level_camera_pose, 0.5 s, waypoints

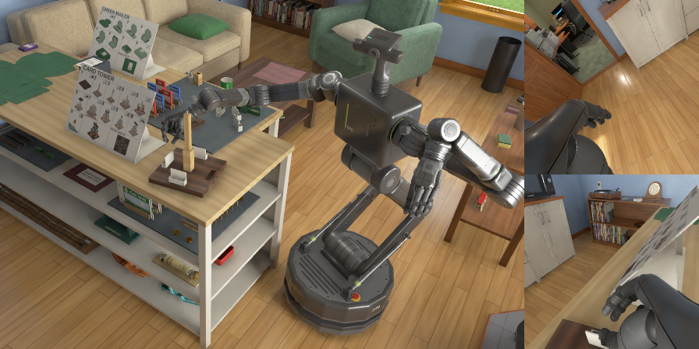R -288 1049 1576, -23 80 -56, -93 -2 37, 15, tips 14 32 124, 24 62 125, 7 62 125, -10 40 66, -22 39 60. L 508 890 1089, 0 100 0, 44 0 90, 96, tips 15 12 123, 21 -106 124, 4 -106 125, -13 -107 122, -28 -104 102. Base. Camera 1183, 4 60 80, 100 -7 0
R428762644477580444407498537015t500500500i500500500m500500500r500500500l500500500 L627722522500600500544500590096t500500500i500500500m500500500r500500500l500500500 B500500500

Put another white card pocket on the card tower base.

R428761644477580444407498537016t500501500l501500500 B497498500
